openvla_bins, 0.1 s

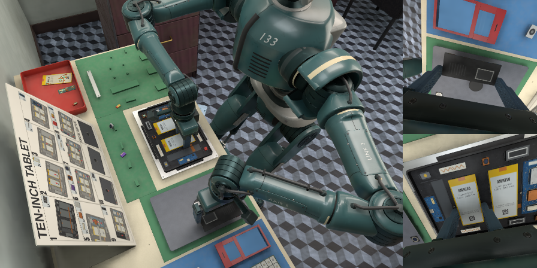R -58 10 970, -5 56 83, -44 -76 48, 47. L 44 195 807, -6 55 83, -90 33 -28, 109. Base. Camera 1693, 5 -55 -83

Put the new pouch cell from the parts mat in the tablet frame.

128 128 128 129 128 128 85 128 128 128 128 128 128 232 128 128 128
